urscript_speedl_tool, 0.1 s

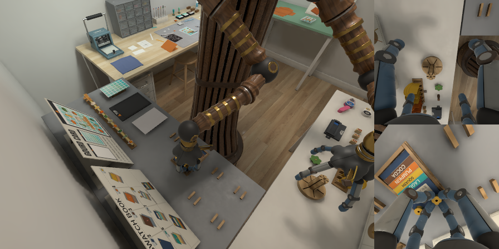R 23 819 397, 0 100 0, -61 0 -79, 19, tips 0 -19 178, 19 -1 178, 1 19 178, -19 1 178. L 556 646 272, 0 100 0, -100 0 -1, 195, tips 0 110 179, 110 0 179, 0 -110 179, -110 0 179. Base. Camera 859, 2 78 62, 100 -3 0

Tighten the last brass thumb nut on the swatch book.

speedl(in_tool([0.006, 0.007, 0.001, -0.01, -0.02, 2.02]), a=5) # right
rq_move(250) # right
set_thumb([0.000, 0.000, 0.000]) # right
set_index([0.000, 0.013, 0.000]) # right
set_middle([-0.016, 0.008, 0.008]) # right
set_ring([0.000, -0.010, 0.000]) # right
speedl(in_tool([0.000, 0.000, 0.000, 0.00, 0.00, 0.00]), a=5) # left
rq_move(0) # left
set_thumb([0.000, 0.000, 0.000]) # left
set_index([0.000, 0.000, 0.000]) # left
set_middle([0.000, 0.000, 0.000]) # left
set_ring([0.000, 0.000, 0.000]) # left
set_base([0.000, 0.000, 0.00])
